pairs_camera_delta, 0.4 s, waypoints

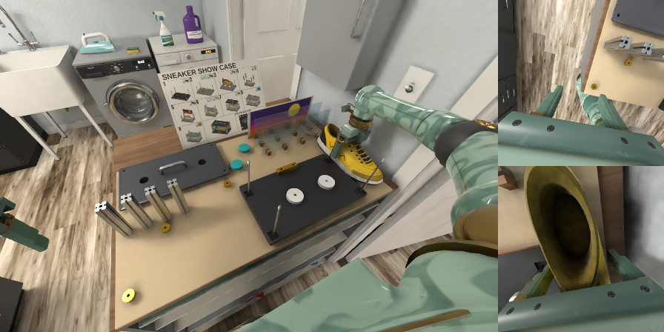R 373 -61 739, 0 68 73, 90 -33 30, 98. L -377 138 301, 1 68 73, 90 -32 29, 66. Base. Head -26 47. Camera 1414, 0 -68 -73

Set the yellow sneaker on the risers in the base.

R: position x=+0 y=+1 z=+1 rotation rx=+0.1 ry=+0.4 rz=+0.4 grip=-27 | L: position x=+0 y=+0 z=+0 rotation rx=-0.2 ry=-0.3 rz=+0.3 | base forward=+0 left=+0 turn_left=+0.0 | head pan=+0.1 tilt=+0.0
